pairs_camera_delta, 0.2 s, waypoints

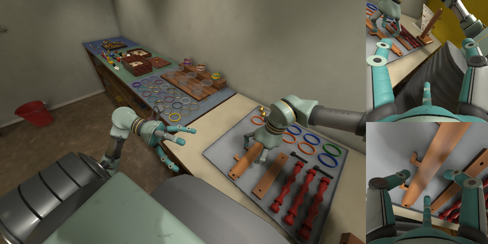R 321 129 574, 1 69 72, 65 54 -53, 77, tips 0 -47 147, 40 23 147, -40 23 146. L 1 80 421, 90 38 -23, -9 -35 -93, 142, tips 0 82 147, 71 -41 147, -71 -41 147. Base. Head 34 46. Camera 555, 0 -70 -72

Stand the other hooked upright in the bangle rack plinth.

R: position x=+2 y=+1 z=-1 grip=+1 thumb thumb_x=+0 thumb_y=+0 thumb_z=+0 index index_x=+0 index_y=+0 index_z=+0 middle middle_x=+0 middle_y=+0 middle_z=+0 | L: position x=+0 y=+0 z=+0 | base forward=+0 left=+0 turn_left=+0.0
